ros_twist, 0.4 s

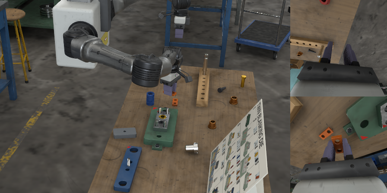R 423 -119 86, 1 1 -100, -42 -91 -1, 24. L 423 277 208, 0 0 -100, 0 100 0, 34. Base. Camera 547 -1825 1003, -12 87 -49, 99 15 3

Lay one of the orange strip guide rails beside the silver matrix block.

right_twist: {linear: {x: -0.017, y: -0.174, z: 0.031}, angular: {x: 0.01, y: 0.00, z: 0.71}}
right_gripper: {position: 0.000}
left_twist: {linear: {x: 0.000, y: 0.000, z: 0.000}, angular: {x: 0.00, y: 0.00, z: 0.00}}
left_gripper: {position: 0.034}
cmd_vel: {linear: {x: 0.000, y: 0.000}, angular: {z: 0.000}}
